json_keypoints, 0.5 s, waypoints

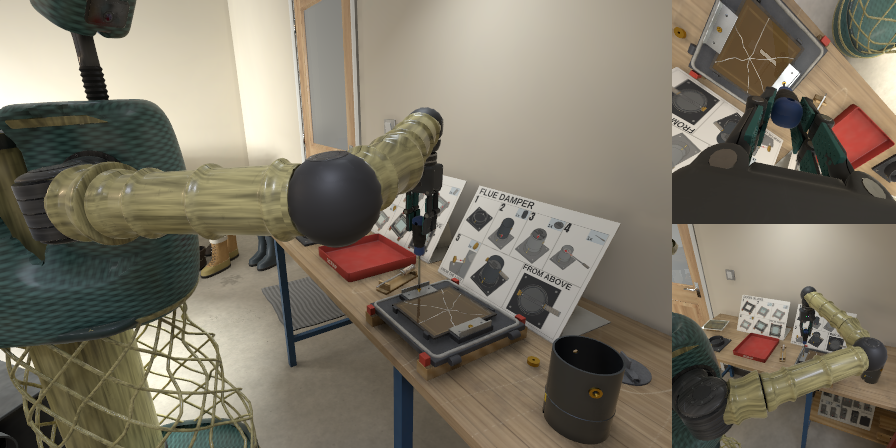R 760 -26 250, -1 0 -100, -71 70 1, 31. Base. Camera 522 -894 568, 3 94 -33, 100 -5 -6
{"arm": {"points": [760.9, -26.1, 370.2, 778.1, -44.1, 250.1, 741.8, -8.1, 250.4]}, "base": [0.0, 0.0, 0.000]}

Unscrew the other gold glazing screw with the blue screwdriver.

{"arm": {"points": [763.3, -36.7, 392.3, 772.7, -54.6, 272.1, 753.6, -17.4, 272.4]}, "base": [-0.1, 0.0, 0.000]}
